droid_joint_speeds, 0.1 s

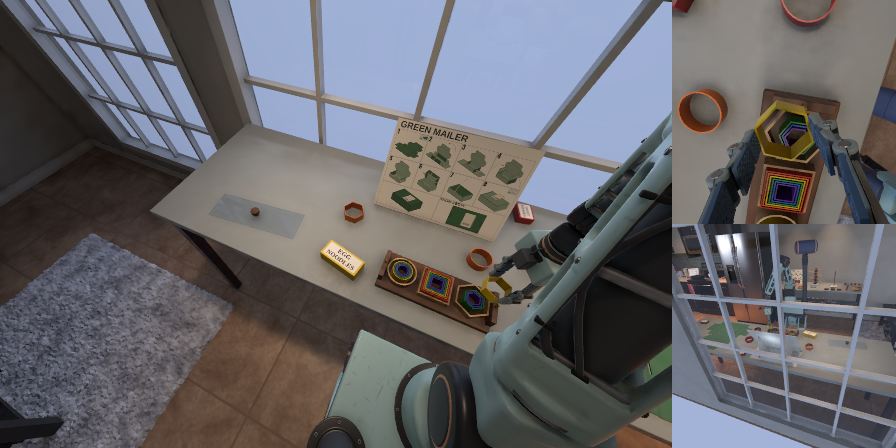R joints -9 22 -33 131 23 32 24, 361 -120 122, 0 1 -100, -91 -41 -1, 57. Torso joints 385. Base. Camera -15 165 710, 52 24 -82, 41 -91 0

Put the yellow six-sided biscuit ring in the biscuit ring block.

[-0.08, -0.07, 0.16, 0.32, 0.05, -0.34, -0.13, 0.66, 0.000, 0.000, 0.000, 0.00]
